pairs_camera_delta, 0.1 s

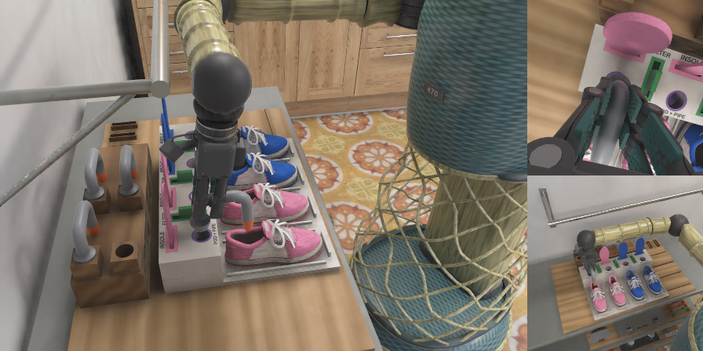R -97 49 822, -16 79 60, -18 -62 77, 19. Base. Camera 721, 0 -78 -63

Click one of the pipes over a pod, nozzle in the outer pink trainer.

position x=+0 y=+3 z=+2 rotation rx=+0.0 ry=+0.0 rz=+0.3 grip=-10 | base forward=+0 left=+0 turn_left=+0.0
